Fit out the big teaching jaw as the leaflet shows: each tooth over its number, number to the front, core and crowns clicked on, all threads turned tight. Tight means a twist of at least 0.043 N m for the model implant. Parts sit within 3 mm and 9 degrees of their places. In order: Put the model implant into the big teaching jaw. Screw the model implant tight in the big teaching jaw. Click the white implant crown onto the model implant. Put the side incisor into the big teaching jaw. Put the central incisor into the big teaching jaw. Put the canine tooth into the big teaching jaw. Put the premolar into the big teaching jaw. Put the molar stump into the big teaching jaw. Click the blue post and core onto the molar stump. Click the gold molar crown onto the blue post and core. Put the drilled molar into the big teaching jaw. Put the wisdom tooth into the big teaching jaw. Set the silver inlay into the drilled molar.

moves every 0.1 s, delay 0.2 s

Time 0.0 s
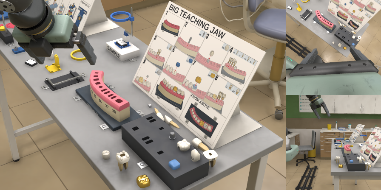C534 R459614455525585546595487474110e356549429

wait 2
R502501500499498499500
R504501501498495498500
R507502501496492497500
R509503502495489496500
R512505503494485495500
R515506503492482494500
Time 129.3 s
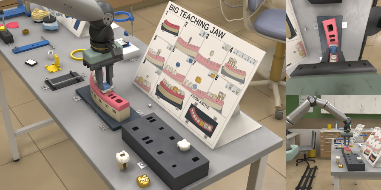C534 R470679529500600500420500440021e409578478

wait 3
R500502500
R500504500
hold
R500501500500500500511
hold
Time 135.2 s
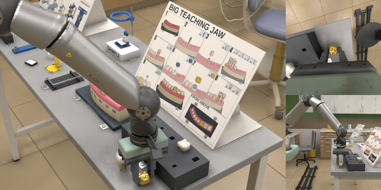C534 R499696450500600501409500458030e429582447

R490469530499498500500
R486472540500497500500
R485475543500496500500e480488518
R484478545500496500500
R484481548500497501500
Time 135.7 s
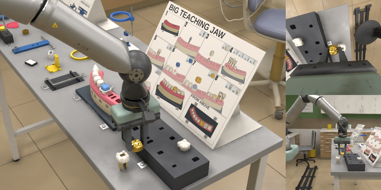C534 R494680465500600501411501455030e420574451

R484485548500497500500
R484487549500496500500
R483490549500496500500
R483493549500496500500
R483496550500496500500
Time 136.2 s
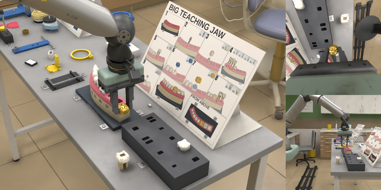C534 R485671491500600500414500449030e411570460

R483499550500496500500
R484504548500496500500
R485508546500496500500e497511524
R487511537
R491511527500498500500
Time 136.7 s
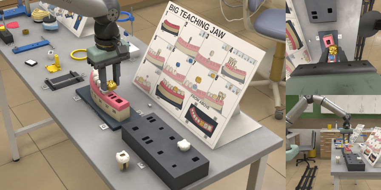C534 R475671518500600500418500443030e407572470

R495508517
R497504510
R498502504
hold
hold
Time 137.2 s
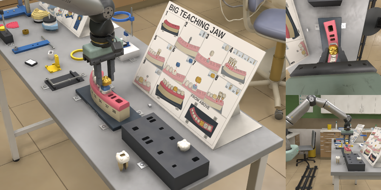C534 R471675529500600500419500441030e407577478

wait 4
R499503500
R499507501
R499509501
R500509500
R500509500
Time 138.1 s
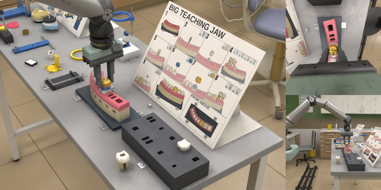C534 R470677529500600500420500441030e407577478

R500509500
R500509500
R500508500
R500510500
R500512500
